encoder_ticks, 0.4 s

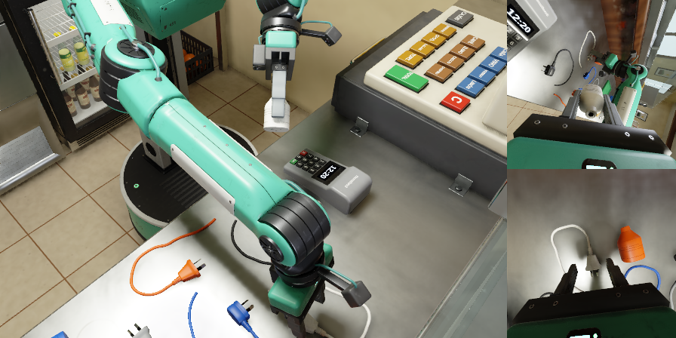R joints 93 23 -109 22 -70 74 -15, 862 -411 47, 20 4 -98, 21 -98 0, 56. L joints 101 2 -91 85 63 -48 139, 643 -249 222, 53 -61 -59, 38 -44 81, 41. Torso joints 607. Camera 994 -676 712, -45 48 -75, 72 69 0
3102,2309,809,2302,1256,2887,1882,56,3199,2072,1008,3020,2767,1506,3630,41,607

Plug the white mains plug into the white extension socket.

3064,2282,820,2240,1264,2879,1842,56,3199,2072,1008,3021,2766,1506,3631,31,607
